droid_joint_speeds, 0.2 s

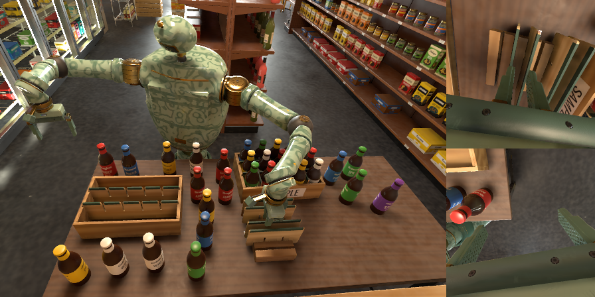R joints 110 72 -88 107 142 -125 50, 444 -384 269, 0 1 -100, 50 -87 -1, 110. L joints 86 68 -77 84 121 -111 -19, 503 469 160, -1 0 -100, -94 -33 1, 20. Torso joints 296. Base. Camera 1008 396 898, -73 -15 -66, -26 96 6

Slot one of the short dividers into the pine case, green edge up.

[0.00, 0.00, 0.00, 0.00, 0.00, 0.00, 0.00, 0.00, -0.15, 0.02, 0.09, -0.49, -0.12, 0.15, -0.59, 0.82, 0.000, 0.000, 0.000, 0.00]
